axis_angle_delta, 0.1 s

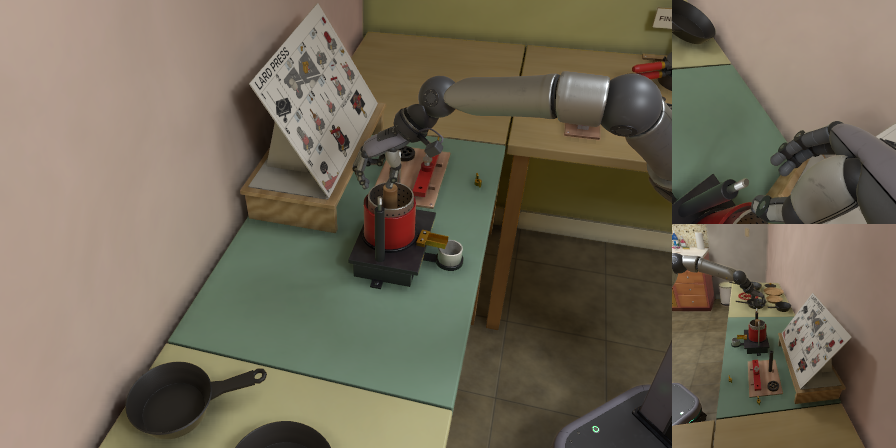R 540 -448 233, 6 1 -100, 82 -58 4, 30, tips 13 18 105, 20 61 105, 6 60 106, -8 34 55. Base. Camera 1021 376 943, -33 -69 -65, -88 46 -5

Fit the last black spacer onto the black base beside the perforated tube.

position: -1.7 -5.0 -0.4; rotation: -0.11 0.30 -0.95 1.6; thumb: 0.0 0.0 0.0; index: 0.0 0.1 0.0; middle: 0.0 0.0 0.0; ring: 0.0 0.0 0.0
base: 0.0 0.0 0.0
